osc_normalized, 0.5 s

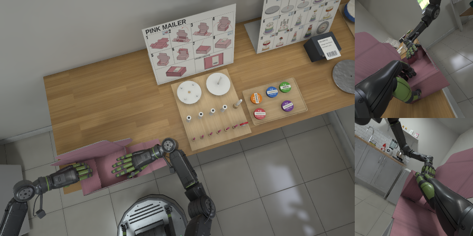R 447 -133 5, -12 62 -78, 3 78 62, 28, tips 50 105 74, 27 143 96, 5 153 102, -18 145 97, -39 122 86. L 490 72 64, 1 -29 -96, -2 96 -29, 42, tips 15 -21 124, 21 -78 125, 4 -80 124, -12 -78 121, -28 -80 109. Base. Camera 381 -335 1050, 21 -8 -97, -35 -94 0

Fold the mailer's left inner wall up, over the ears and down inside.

[0.000, -0.003, -0.001, 0.000, 0.000, 0.000, 0.37, 0.000, 0.000, 0.000, 0.000, 0.000, 0.000, 0.000, 0.000, 0.000, 0.000, 0.000, 0.000, -0.002, 0.005, -0.007, -0.002, 0.020, -0.113, 0.393, 0.009, 0.006, 0.32, -0.004, -0.014, -0.001, 0.000, 0.016, -0.001, 0.000, 0.021, 0.002, 0.000, 0.018, 0.000, -0.001, 0.033, 0.000, 0.000, 0.000, 0.000]
